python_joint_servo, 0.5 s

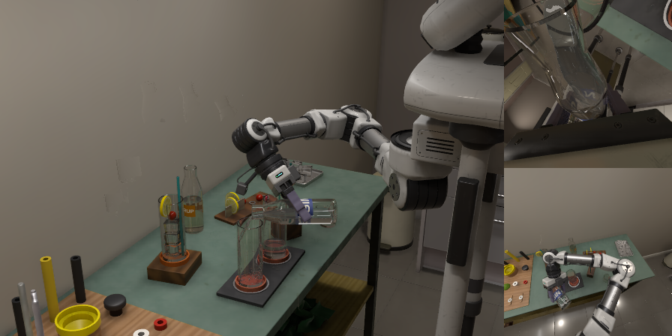R joints 53 92 -79 126 -38 101 42, 470 90 1040, -67 10 -73, 43 -75 -50, 58. Torso joints 649. Base. Camera -40 1275 1701, 44 -81 -39, -88 -47 -1
arm.servo_j([0.920, 1.609, -1.376, 2.192, -0.671, 1.760, 0.732])
arm.gripper.move(0.058)
torso.move(0.649)
base.move(0.000, 0.000, 0.000)

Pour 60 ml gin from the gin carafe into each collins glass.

arm.servo_j([0.913, 1.612, -1.378, 2.180, -0.656, 1.770, 0.738])
arm.gripper.move(0.048)
